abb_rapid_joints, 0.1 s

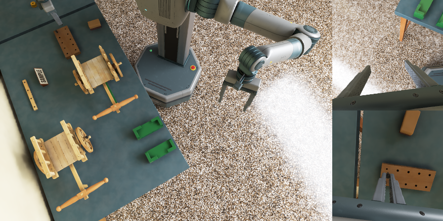R joints 119 104 -110 130 -90 100 63, 323 -540 97, 1 0 -100, 58 81 0, 10. L joints 114 91 -90 128 90 -100 36, 430 519 220, 28 11 -95, 2 -99 -11, 100. Torso joints 623. Base. Camera 853 395 1136, -28 -14 -95, -43 90 0
T_ROB_R: MoveAbsJ [118.9,103.9,-109.9,130.0,-90.1,100.3,63.0], vmax, fine, tool0;
T_ROB_R: g_MoveTo 10.4;
T_ROB_L: MoveAbsJ [114.2,90.6,-90.2,128.1,89.6,-100.2,36.0], vmax, fine, tool0;
T_ROB_L: g_MoveTo 100.0;
Set_torso [622.5];
Set_base [0.0,0.0,0.0];

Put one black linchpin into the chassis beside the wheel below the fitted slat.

T_ROB_R: MoveAbsJ [123.2,97.6,-101.5,128.0,-79.9,109.4,68.1], vmax, fine, tool0;
T_ROB_R: g_MoveTo 0.0;
T_ROB_L: MoveAbsJ [114.3,90.6,-90.1,128.0,89.6,-100.3,35.9], vmax, fine, tool0;
Set_torso [621.6];
Set_base [-0.1,0.0,0.0];
